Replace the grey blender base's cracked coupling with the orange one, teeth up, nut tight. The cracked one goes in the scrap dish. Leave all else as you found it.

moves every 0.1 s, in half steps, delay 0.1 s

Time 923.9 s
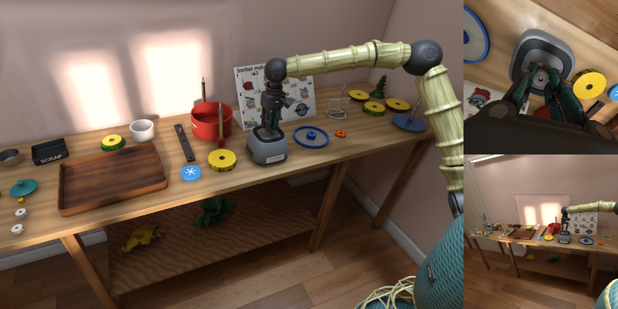C540 R541665493501600500418501443025e660591486

R501500502500394500500e506538541
R501500502500394500500
R501500502500394500500e503538536
R501500502500396500500
R501500502500396500500e502534531
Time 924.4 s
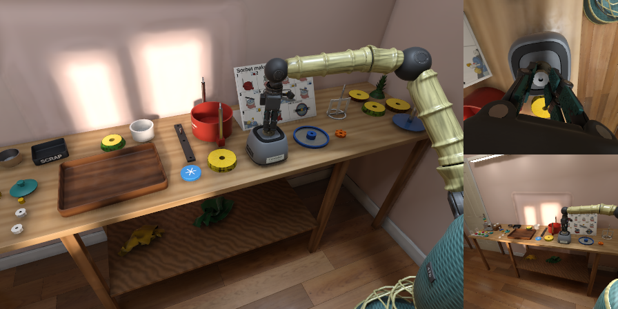C540 R541665493500600500503500400025e661601496

R501500502500394500500
R501500502500394500500e499534526
R501500502501394502500
R501500502500394500500e500532523
R501500502501394502500
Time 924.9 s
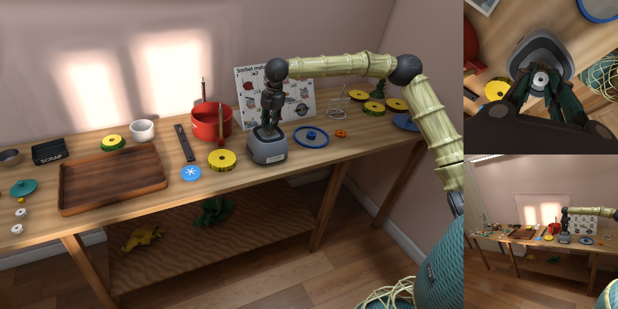C540 R541665493500600500586500448025e661609503

R501500502501396502500e501530521
R501500502503396501500
R501500502500394500500
R501500502500394500500e498528515
R501500502501394502500
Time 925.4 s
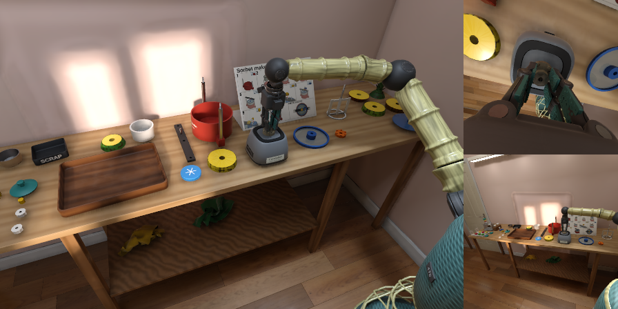C540 R541665493500600500590500544025e660617508

R501500502501400502500e496524514
R501500502500430500500
R501500502500464500512
hold
hold
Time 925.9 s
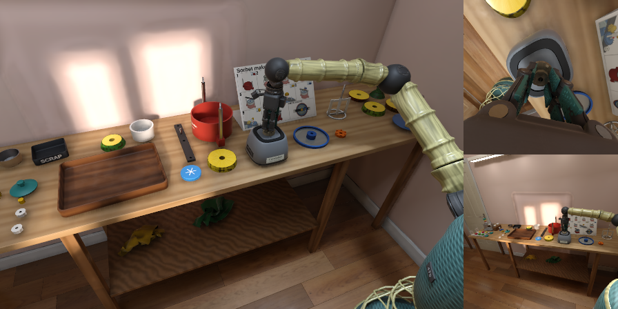C540 R541665493499600499538501593025e660622511

R501500497500500500500
R499498494500506500500
R500498496500544500500
R499500498500584500500e502484492
R499500498500602500500
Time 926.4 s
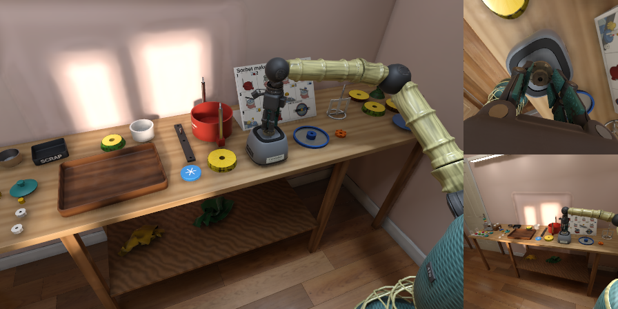C540 R541665493499600499549501587038e660620510

R500500500500606500500e502478487
R502496499500606500500
R501498497500606500500e502476485
R502498499500606500500
R501500502500606500500e502474485
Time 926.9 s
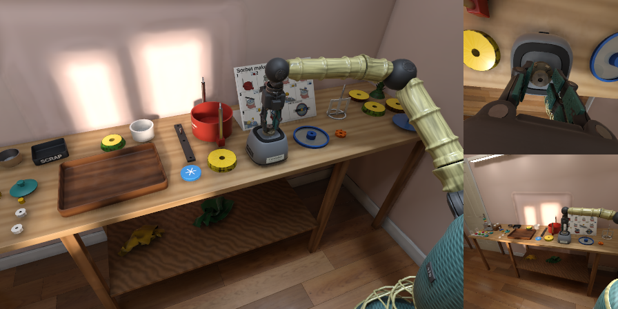C540 R541665493499600500600501508038e661614507

R500498500500606500500
R501498497500604500500
R501498497500606500500e501472478
R502498499500606500500
R498500501500606500500
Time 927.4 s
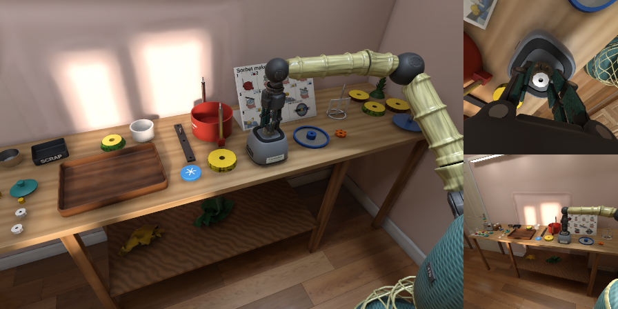C540 R541665493500600501560500420038e661606501

R499498498500608500500e497468472
R500496496500610500500
R502498499500610500500
R500498500500610500500e497464464
R501498497500610500500
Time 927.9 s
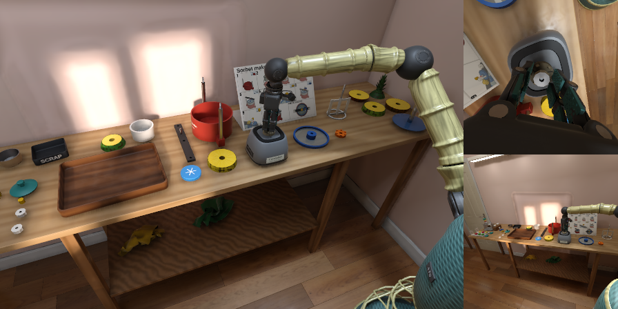C540 R541665493501600500463501407038e661597492

R499500498500612500500e494464459
R499498498500610500500
R499498498500610500500
R501498497500610500500e492464447
R501498497500610500500
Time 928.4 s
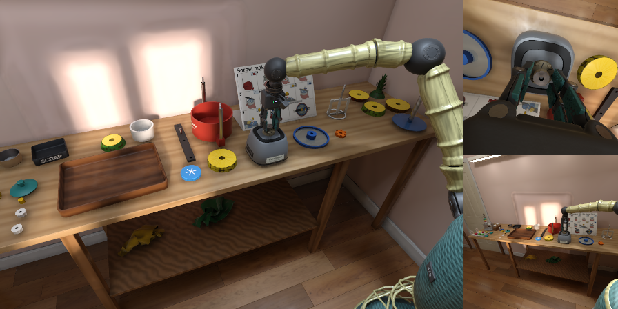C540 R541665493501600499401501486038e659586480

R500500500500610500500e486468441
R500498500501590502500
R501498497501546502500
R502498499500512500500
R498500501
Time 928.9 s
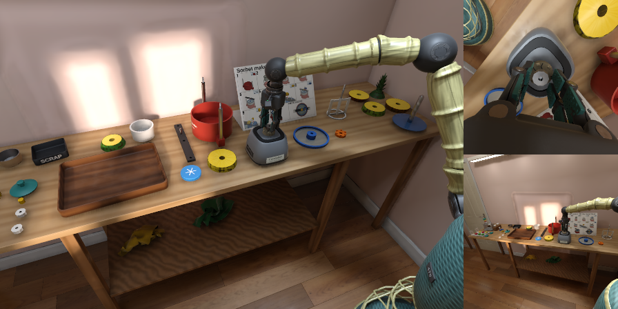C540 R541665493500600500423500563038e656579467

R497500499500500500478
hold
hold
hold
hold
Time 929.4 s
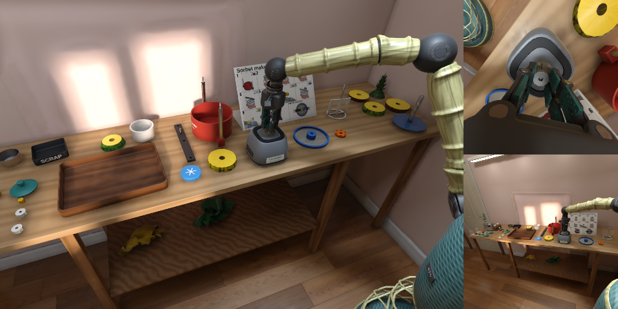C540 R541665493500600499423500564026e655579467

hold
R500500500500454500500e509514532
R500500500500408500500
R500500500500390500500e517536564
R500500500500388500500
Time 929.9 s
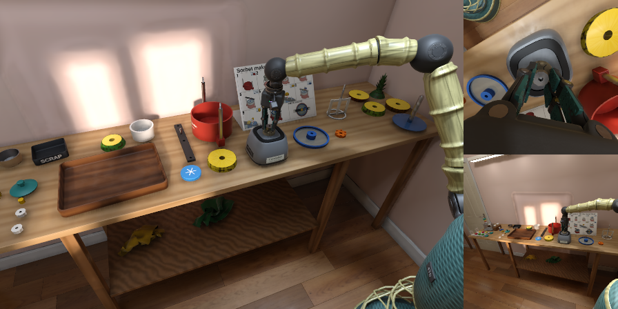C540 R541665493500600500403501525025e657582473

R501500502500390500500e514540559
R501500502500390500500
R501500502500390500500e510542552
R501500502500390500500
R501500502500390500500e505540544
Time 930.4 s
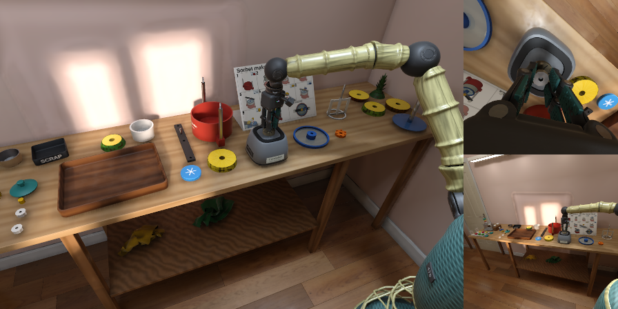C540 R541665493500600500429500429025e660592487

R501500502500390500500
R501500502500390500500e502538538
R501500502502392499500
R501500502500392500500e500536532
R501500502500390500500
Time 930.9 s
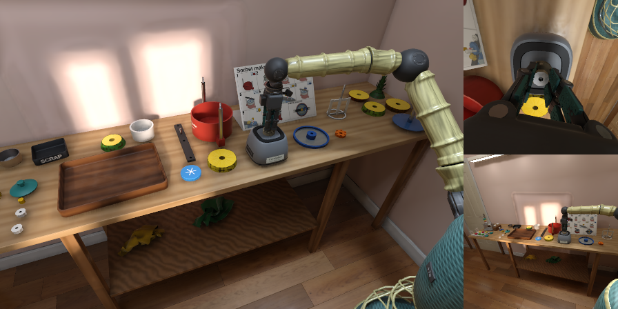C540 R541664493500600500524500403025e661602498

R501500502501390502500e500536528
R501500502501392502500
R502500503502394499500e500532523
R501500502503394501500
R501500502501396502500
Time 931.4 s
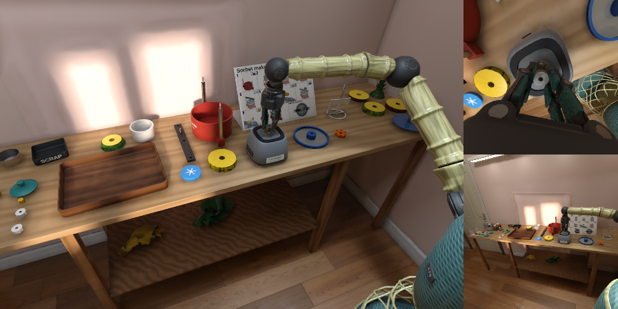C540 R541664493500600500595500470025e661611505

R501500502500396500500e499528517
R501500502500396500500
R502500503500396500500e499528517
R501500502501396502500
R501500502501396502500
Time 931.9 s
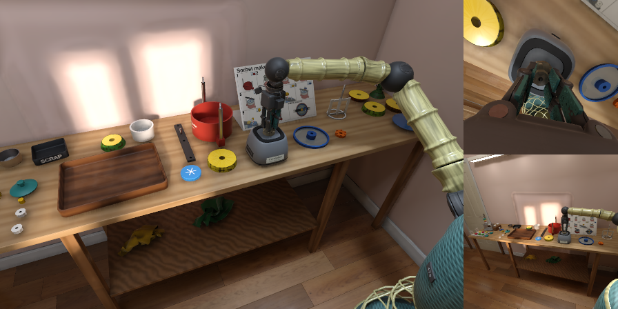C540 R541664493500600500578500563025e660618509

R501500502500418500500e497522511
R501500502500454500512
R501500502500480500500
hold
R498500497
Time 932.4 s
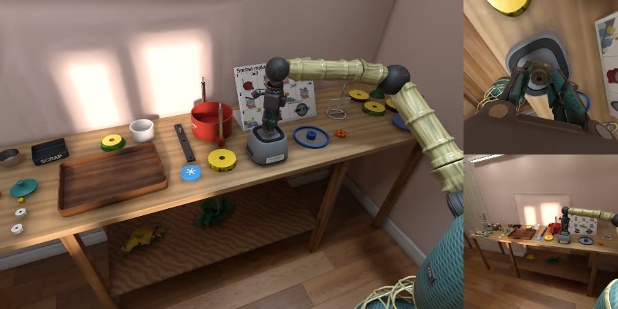C540 R541664494500600499536501593038e660622511

hold
R500500496500528500500
R501500497500570500500
R501498497500596500500e503480489
R499496498500604500500
